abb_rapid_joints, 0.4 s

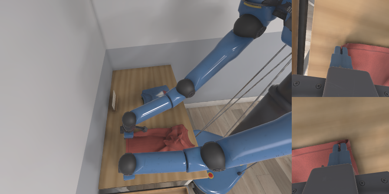R joints -19 44 42 -10 -78 21, 685 -42 36, 20 -11 -97, -1 -99 11, 3. L joints -3 38 55 7 -84 5, 682 152 42, 14 -14 -98, 3 -99 14, 2. Torso joints 661. Base. Camera 563 336 815, -2 -65 -76, -99 11 -6
T_ROB_R: MoveAbsJ [-19.5,44.1,42.4,-10.0,-77.6,21.0], vmax, fine, tool0;
T_ROB_R: g_MoveTo 3.3;
T_ROB_L: MoveAbsJ [-3.3,38.0,55.0,7.5,-84.4,5.4], vmax, fine, tool0;
T_ROB_L: g_MoveTo 2.2;
Set_torso [661.1];
Set_base [0.0,0.0,0.0];

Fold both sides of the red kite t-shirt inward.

T_ROB_R: MoveAbsJ [-19.6,44.4,41.4,-10.0,-77.0,21.2], vmax, fine, tool0;
T_ROB_R: g_MoveTo 13.8;
T_ROB_L: MoveAbsJ [-3.4,38.0,55.0,7.5,-84.4,5.4], vmax, fine, tool0;
T_ROB_L: g_MoveTo 1.7;
Set_base [-0.1,0.0,0.0];
